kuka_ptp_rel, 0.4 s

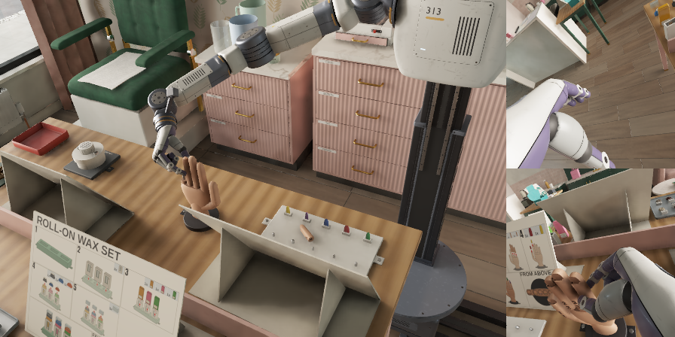R joints 44 60 -48 35 145 -67 -30, 581 -535 180, 10 82 -56, 99 -12 1, 4, tips 17 34 124, 16 61 125, 7 45 62, -10 43 56, -22 41 51. L joints 119 63 -93 132 -103 96 -95, 450 249 431, 0 0 -100, -94 -34 0, 96, tips 15 12 123, 21 -106 124, 4 -106 125, -13 -107 122, -28 -104 102. Torso joints 851. Base. Camera 1269 137 913, -65 -43 -62, -50 86 -8

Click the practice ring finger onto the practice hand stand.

R: PTP_REL {A1 0.25, A2 -0.22, A3 -0.03, A4 -0.51, A5 -0.13, A6 -0.27, A7 -0.07}
R: GRIP(10.9)
R: SET_thumb({thumb_x 1.2, thumb_y -18.6, thumb_z 4.5})
R: SET_index({index_x -0.9, index_y 18.7, index_z 4.3})
L: PTP_REL {A1 -0.05, A2 -0.21, A3 -0.03, A4 -0.04, A5 -0.04, A6 0.02, A7 0.14}
